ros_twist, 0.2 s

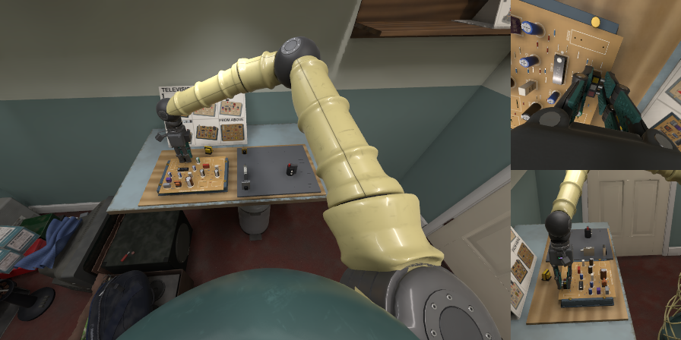R 836 -9 60, -1 1 -100, 93 -36 -1, 21. Camera 123 -34 628, 63 -29 -72, -42 -91 0

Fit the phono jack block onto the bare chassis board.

twist: {linear: {x: -0.001, y: -0.001, z: -0.031}, angular: {x: 0.00, y: 0.00, z: 0.00}}
gripper: {position: 0.000}
